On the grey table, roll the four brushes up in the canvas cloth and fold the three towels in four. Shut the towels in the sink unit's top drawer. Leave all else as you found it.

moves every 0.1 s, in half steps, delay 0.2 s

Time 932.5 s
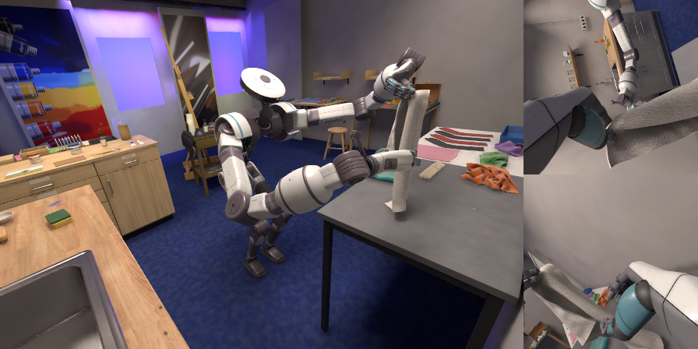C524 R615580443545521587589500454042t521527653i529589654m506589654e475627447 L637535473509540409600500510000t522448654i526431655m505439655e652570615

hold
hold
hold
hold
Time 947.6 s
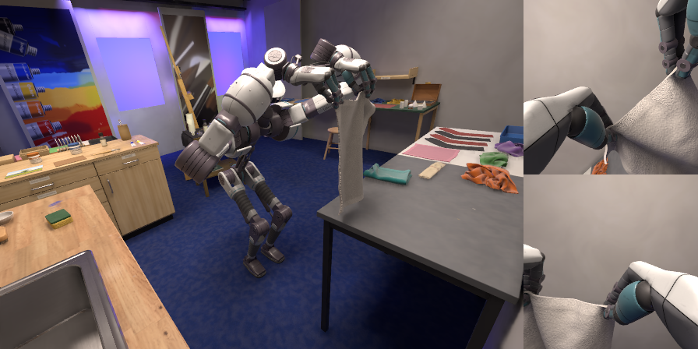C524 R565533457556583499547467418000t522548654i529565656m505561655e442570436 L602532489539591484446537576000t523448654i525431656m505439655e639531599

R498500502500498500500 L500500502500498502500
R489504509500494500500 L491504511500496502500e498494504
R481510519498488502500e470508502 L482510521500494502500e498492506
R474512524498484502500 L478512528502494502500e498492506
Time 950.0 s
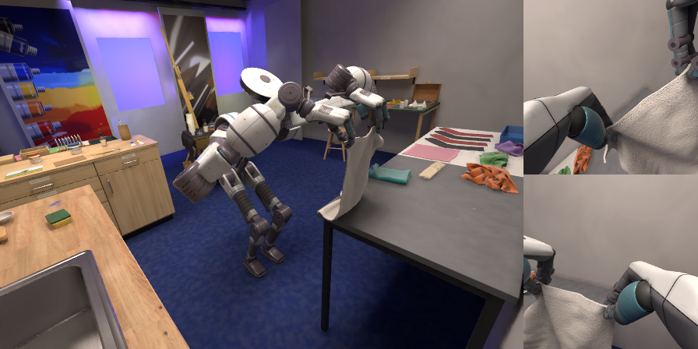C524 R574566445546587516564479426000t522548654i529565656m505561655e437589436 L612566478529596498436521574000t523448654i525431656m505439655e643546592

R529544466504500502500 L529544466504500504500e501522484
R531544464504500502500 L531542464504500504500
R531546464504500504500 L531546466504500504500
R531542466504500504500e518510499 L529544466
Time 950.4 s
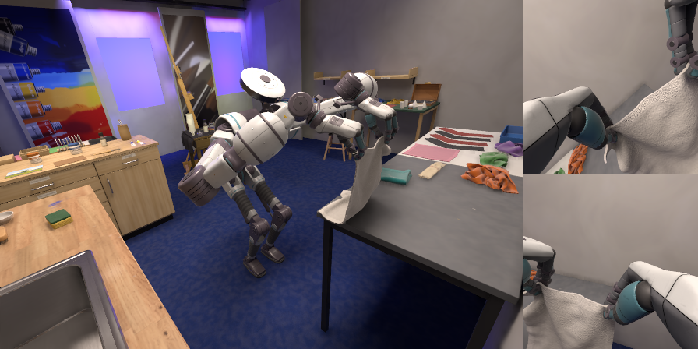C524 R581577437544588519564483425000t522548654i529566656m505561655e441594436 L619576470526597502436516575000t523448654i525431656m505439655e643552588

R529542466504500502500 L529544466502500502500
R529542466504502502500 L529542466504500504500
R529544466504502502500 L529542464504500504500
R531544466504500504500 L531544466504500504500e497518482
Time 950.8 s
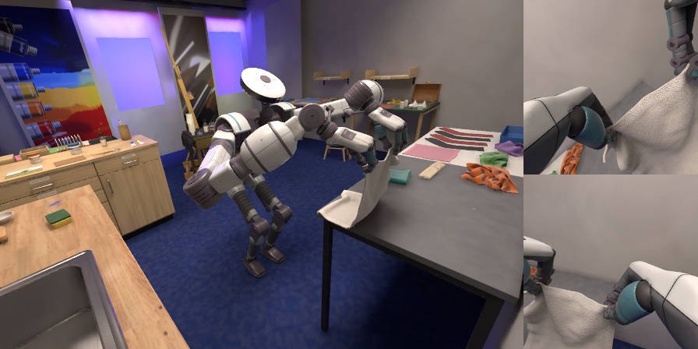C524 R587586430542588521565487425000t522548654i529566656m505561654e445597436 L625586463524597504435512575000t523448654i525431656m505439655e643557584

R531542464504500504500 L531542466e495512482
R531530464504500502500 L531530466502500502500
R531518464504502502500 L531518464504500502500
R531512464502502502500 L531512462504500502500
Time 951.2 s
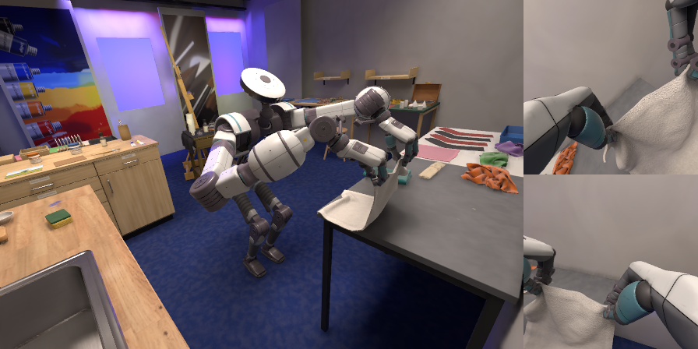C524 R593594424539589524565491425000t522548654i529566656m505561654e449600436 L630594457521597507435509575000t523448654i525431656m505439655e643559580

R531512462502500502500e534492500 L531512462502502502500
R531512462502500502500 L533512464502500504500
R531510462504502502500 L533510464502500504500
R533514464504502504500 L531512464502500502500
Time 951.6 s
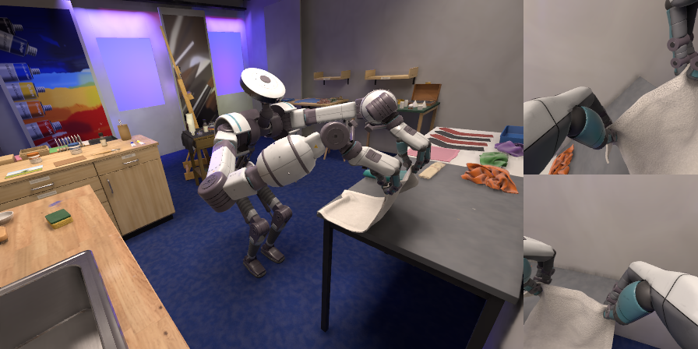C524 R600598415537589527565495425000t522548654i529566656m505561654e458599436 L638598448519598510435505576000t523448654i525431656m505439655e640562573

R533514462 L531512462502500502500
R533512464502500502500 L531510462504500502500e482500469
R529510466502500502500 L529510466e482496467
R518506479502500502500 L518504479
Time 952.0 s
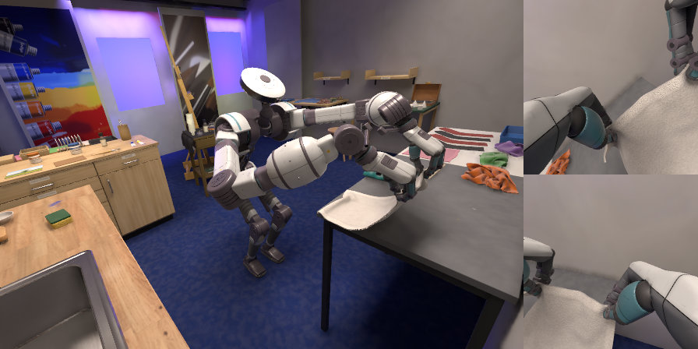C524 R606600408535589529565498424000t522548654i529566656m505561654e467599437 L644600441516598513435501576000t523448654i525431656m505439655e636563566

R507502492 L507502492500500500500
hold
hold
hold
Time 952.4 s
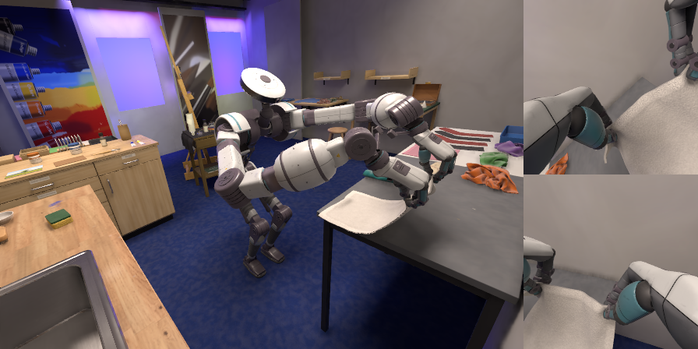C524 R610601404534589530566501424000t522548654i529566656m505561654e471598437 L647601437515598514435499576000t523448654i525431656m505439655e635563563

hold
hold
R500502500
hold
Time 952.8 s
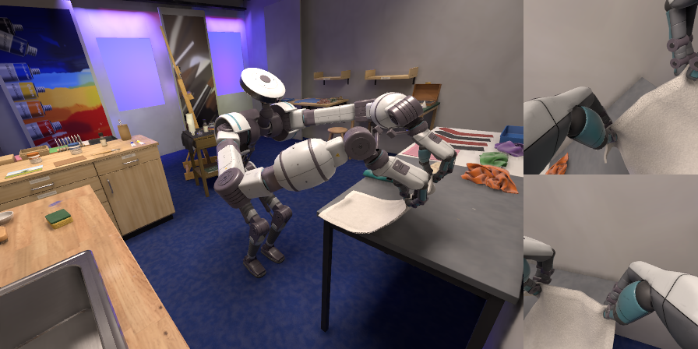C524 R610601404534589530565500424000t522548654i529566656m505561654e470598437 L647601437515598514435500576000t523448654i525431656m505439655e635563564

hold
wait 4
R507500492 L506500494
R511500485 L513502487
R515502483 L515502483
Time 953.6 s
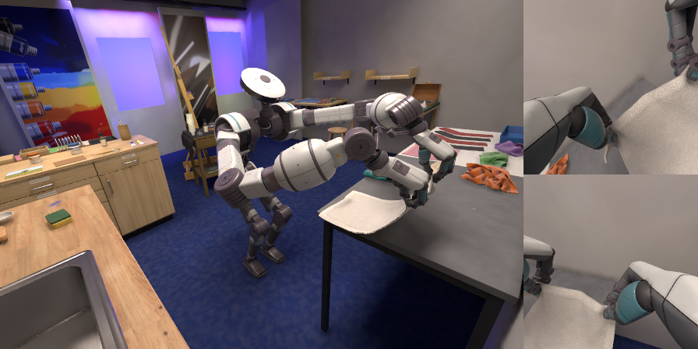C524 R610602404534589530565500424000t522548654i529566656m505561654e470598437 L647601437515598514435500576000t523448654i525431656m505439655e635563564

R515504483 L513504483
R515502485 L513502483
R513500485 L513500485
L509500491
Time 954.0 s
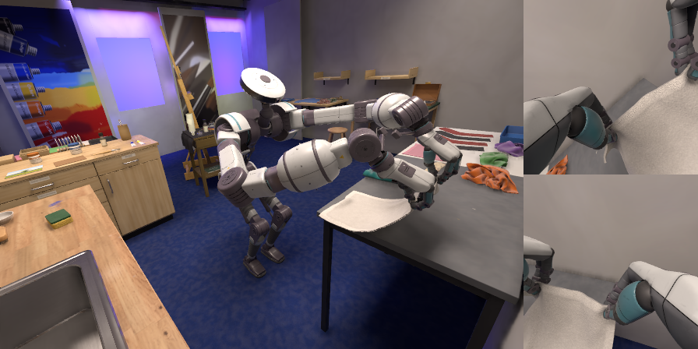C524 R612602401534589530565500424000t522548654i529566656m505561654e474598438 L650602434515598514435499576000t523448654i525431656m505439655e633564561

R502500496
hold
hold
hold
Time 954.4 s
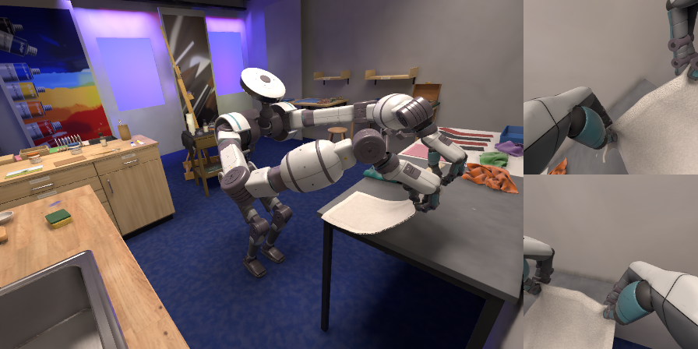C524 R614602399534589530565500424000t522548654i529566656m505561654e476597438 L652602432515598514435499576000t523448654i525431656m505439655e632564559

hold
R502500502
hold
R500498500
hold
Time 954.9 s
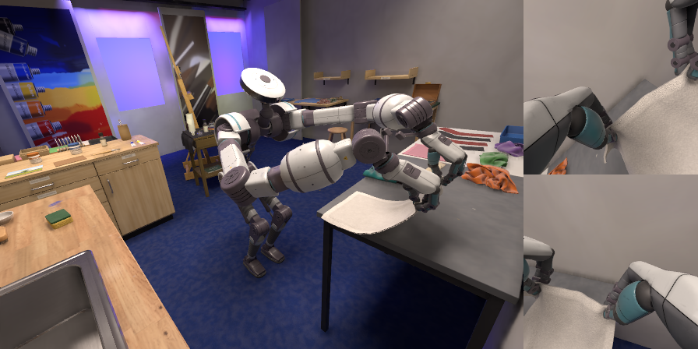C524 R614602399534589530565500424000t522548654i529566656m505561654e476597438 L652602432515598514435500576000t523448654i525431656m505439655e632564559

hold
R498500504 L498498502
R484498521494500502500e474496494 L485498519496500500500
R471496538490500503500 L469496538492500499500
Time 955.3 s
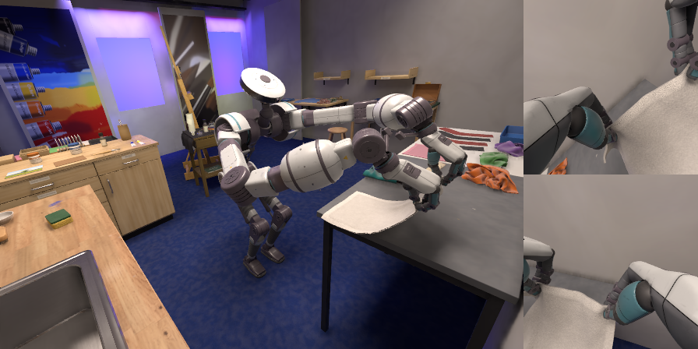C524 R614602399534589530565500424000t522548654i529566656m505561654e476597438 L652602432515598514435500576000t523448654i525431656m505439655e632564559

R460490549488500505500 L462494549492500499500e532502556
R460492551488500503500 L460492549492500499500e528498554
R463500543492500497500 L463500543492500495500e523500544
R463510539495500492500 L463508541494500494500e521502544
